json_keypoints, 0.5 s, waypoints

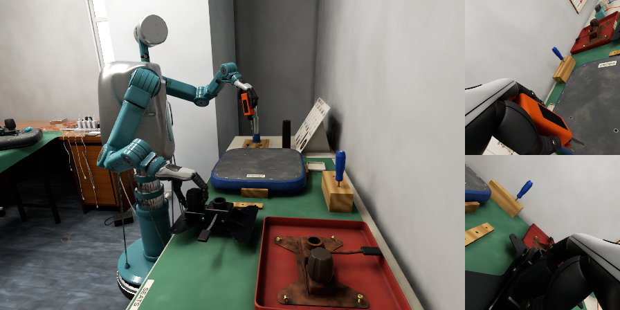R 189 -607 110, 30 -16 -94, 83 -45 34, 48, tips 15 11 124, 24 74 125, 6 74 126. L 527 -62 292, 9 -15 -98, -52 84 -17, 36, tips 16 -22 124, 21 -73 126, 4 -74 125. Base. Camera 140 -1341 492, 21 92 -32, 97 -24 -5
{"right": {"points": [153.5, -587.5, 222.7, 160.9, -591.8, 98.3, 217.3, -622.4, 121.4], "thumb": [15.3, 10.9, 124.4], "index": [23.7, 74.3, 125.2], "middle": [5.9, 73.9, 125.7]}, "left": {"points": [515.5, -44.2, 410.5, 512.1, -38.4, 287.4, 541.3, -85.2, 297.1], "thumb": [15.7, -22.1, 124.2], "index": [21.2, -72.6, 125.7], "middle": [4.5, -73.6, 125.1]}, "base": [0.0, 0.0, 0.000]}

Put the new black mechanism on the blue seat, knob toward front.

{"right": {"points": [177.7, -562.8, 291.4, 194.6, -570.0, 169.9, 241.2, -586.2, 188.9], "thumb": [17.3, 42.9, 118.1], "index": [21.8, 58.2, 121.3], "middle": [5.8, 58.0, 120.1]}, "left": {"points": [514.9, -43.1, 411.7, 515.4, -43.6, 290.0, 536.8, -78.0, 297.1], "thumb": [19.1, -52.2, 114.2], "index": [20.3, -50.3, 119.4], "middle": [4.5, -65.9, 122.7]}, "base": [-0.1, -0.2, 0.000]}
